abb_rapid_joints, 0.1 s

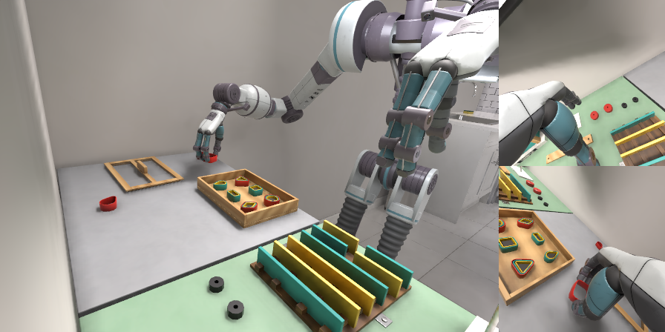R joints -11 45 21 123 56 -67 -9, 459 -455 89, 0 -1 -100, 95 32 0, 41, tips 22 27 153, 34 89 154, 9 89 154. L joints 58 61 -35 128 52 -90 50, 598 280 333, 0 0 -100, -100 0 0, 119, tips 22 14 152, 30 -130 154, 6 -130 154. Torso joints 547. Base. Camera 991 404 416, -61 -72 -34, -78 63 7
T_ROB_R: MoveAbsJ [-11.4,45.4,21.2,123.0,56.0,-67.4,-9.0], vmax, fine, tool0;
T_ROB_R: g_MoveTo 41.4;
T_ROB_R: Set_thumb [21.8,27.3,153.3];
T_ROB_R: Set_index [34.0,89.3,154.3];
T_ROB_R: Set_middle [9.3,89.0,154.4];
T_ROB_L: MoveAbsJ [57.9,60.7,-35.4,128.1,52.4,-90.3,49.6], vmax, fine, tool0;
T_ROB_L: g_MoveTo 119.0;
T_ROB_L: Set_thumb [21.5,13.6,151.9];
T_ROB_L: Set_index [29.9,-129.6,153.6];
T_ROB_L: Set_middle [5.8,-130.1,154.5];
Set_torso [546.6];
Set_base [0.0,0.0,0.0];

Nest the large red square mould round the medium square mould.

T_ROB_R: MoveAbsJ [-10.6,47.7,17.8,123.8,61.3,-66.9,-15.5], vmax, fine, tool0;
T_ROB_R: g_MoveTo 26.5;
T_ROB_R: Set_thumb [21.6,36.5,151.1];
T_ROB_R: Set_index [33.6,85.3,153.6];
T_ROB_R: Set_middle [9.1,83.9,153.2];
T_ROB_L: MoveAbsJ [57.8,60.7,-35.4,128.1,52.4,-90.3,49.6], vmax, fine, tool0;
